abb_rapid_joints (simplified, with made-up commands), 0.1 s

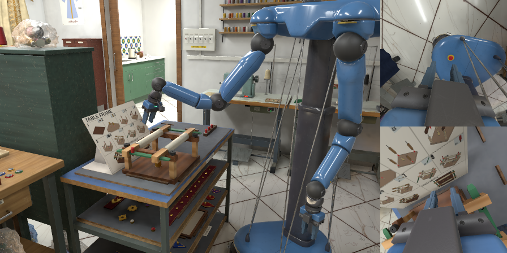R joints 31 31 84 -15 -96 45, 553 -569 985, 13 -37 -92, -98 -19 -6, 34. L joints -2 -23 69 0 -46 2, 175 213 567, 0 0 -100, 0 -100 0, 38. Torso joints 722. Base. Camera 1280 782 1436, -57 -76 -30, -80 60 0
T_ROB_R: MoveAbsJ [31.3,30.5,84.1,-14.7,-96.2,44.7], v10, fine, tool0;
T_ROB_R: g_MoveTo 34.2;
T_ROB_L: MoveAbsJ [-1.7,-23.1,69.1,0.1,-45.9,1.6], v10, fine, tool0;
T_ROB_L: g_MoveTo 37.7;
Set_torso [721.9];
Set_base [0.0,0.0,0.0];

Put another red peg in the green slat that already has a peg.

T_ROB_R: MoveAbsJ [37.4,27.7,88.0,-13.1,-97.3,43.0], v400, fine, tool0;
T_ROB_L: MoveAbsJ [-1.7,-23.1,69.1,0.1,-45.9,1.7], v10, fine, tool0;
Set_base [0.1,0.2,0.0];
